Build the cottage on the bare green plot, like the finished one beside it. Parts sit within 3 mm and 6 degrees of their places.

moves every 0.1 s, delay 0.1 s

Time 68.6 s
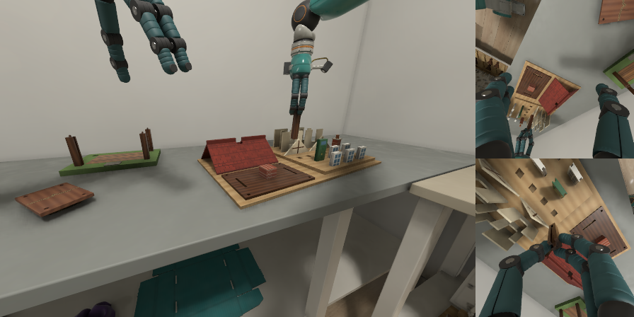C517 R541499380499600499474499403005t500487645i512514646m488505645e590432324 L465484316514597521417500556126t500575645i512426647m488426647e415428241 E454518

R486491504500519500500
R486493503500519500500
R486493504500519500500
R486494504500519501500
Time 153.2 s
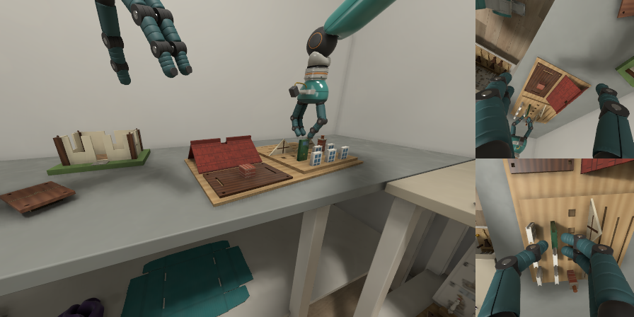C517 R552518375497600504454495589020t500481646i512518647m488518646e590424318 L465485316514597521417500556126t500575645i512426647m488426647e415428241 E454518

R499513499
R500511500
R500507500
R500502500499499500500
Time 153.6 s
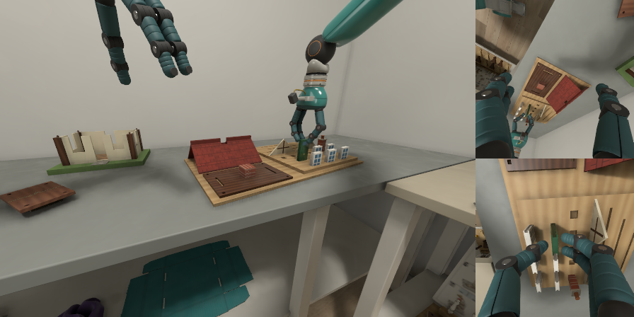C517 R551523375497600504454495589020t500481646i512518647m488518646e589426320 L465485316514597521417500556126t500575645i512426647m488426647e415428241 E454518

hold
R500499500500500500500t500504500i500496500m500497500
R500500500t500505500i500495500m500496500
Rt500505500i500495500
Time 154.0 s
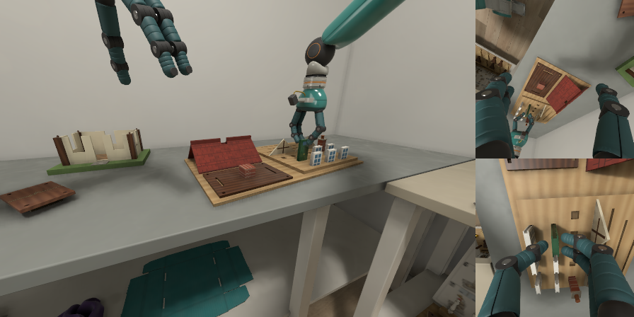C517 R551523375497600503453496588017t500483646i512516647m488517646e589426320 L465485316514597521417500556126t500575645i512426647m488426647e415428241 E454518

Rt500505500i500495500m500496500
Rt500505500i500495500m500496500
Rt500505500i500495500m500496500
Rt500501499i500499499m500501500
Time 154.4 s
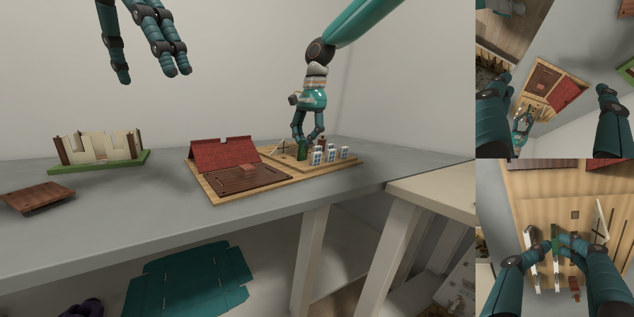C517 R551523375497600503454496588008t500488646i512512647m488513647e589426320 L465485316514597521417500556126t500575645i512426647m488426647e415428241 E454518

Rt500504498i500496498m500498499
Rt500508496i500494497m500495498
hold
Rt500507497
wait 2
R500494500
R499487500
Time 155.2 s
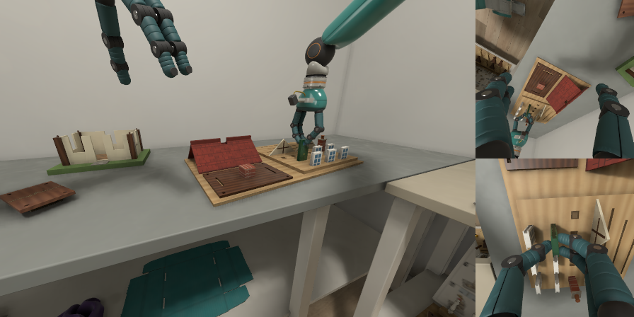C517 R551523375497600503454496588006t500488645i512512647m488512646e589426319 L465485316514597521417500556126t500575645i512426647m488426647e415428241 E454518

R494477501500503500500
R488470503500506500500
R477466505501511500500
R467464507501516500500
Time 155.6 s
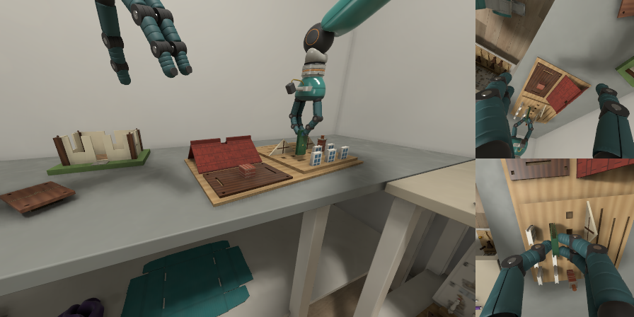C517 R547512376497600504459495591006t500488645i512512647m488512646e589424318 L465485316514597521417500556126t500575645i512426647m488426647e415428241 E454518

R463464508500518500500
R464467508500518500500
R471474506500514500500
R481482504500509500500
